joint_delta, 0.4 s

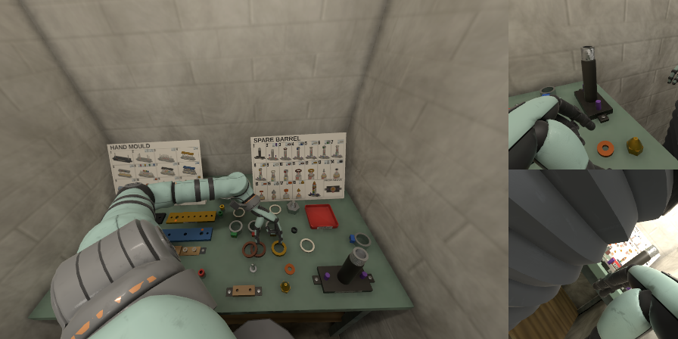R joints -48 20 -5 132 89 -59 -66, 154 -175 13, 24 27 -93, 51 78 36, 81, tips 13 -10 103, 18 89 104, 3 90 105. L joints 7 69 -22 109 137 -71 -5, 309 252 113, -48 -46 -75, -68 73 -1, 39, tips 12 -4 105, 13 -75 106, 6 -36 62. Torso joints 298. Base. Head 45 36. Camera 90 63 638, 53 57 -63, 70 -71 -5

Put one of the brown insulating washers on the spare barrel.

Rt500500500 L635452403378591251409509t500506499i500495499m500500500 B500500500 E500500
